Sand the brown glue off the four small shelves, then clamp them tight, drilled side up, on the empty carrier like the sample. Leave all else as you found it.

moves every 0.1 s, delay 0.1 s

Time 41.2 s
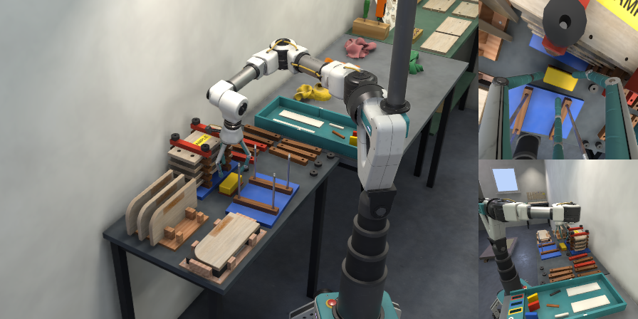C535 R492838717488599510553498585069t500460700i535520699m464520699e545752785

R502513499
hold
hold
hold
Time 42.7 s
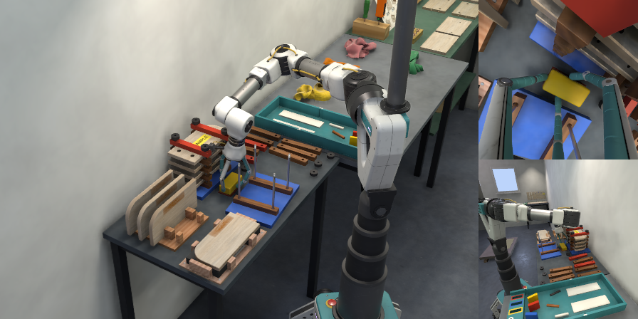C535 R492851716485598508546500589053t500469700i529516700m471517699e545757785

Rt500516495i480489494m520489494
Rt500532488i460477483m539477484
Rt500544482i446470472m553469473
Rt500541484
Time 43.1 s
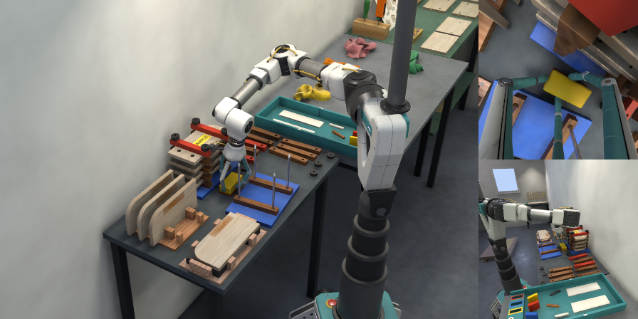C535 R492852716485598508546500589047t500473698i527515699m472516698e545758785

R502493500
R502484500t500538485
R501466499m553470474
R501450498500501500500
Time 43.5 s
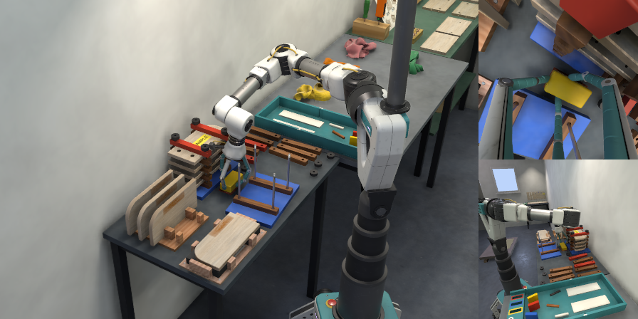C535 R492847716485598508546500589047t500474697i527516698m472516698e546756786

R501437499e506478506
R501431499500501500500t500533488i446473473m553472473e505476504
R501428499500501500500e504476503
R501428499e503478502
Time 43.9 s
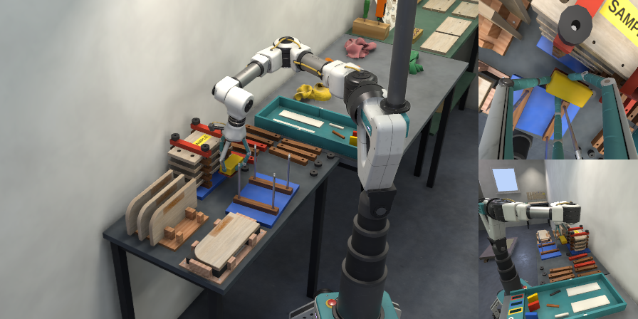C535 R492825716485598508548500588043t500478696i527514698m473515698e547748787

R501430499500501500500t500532488i445474472m554473473e502478501
R501433497
R502441490
R502451480501501500500m555474473
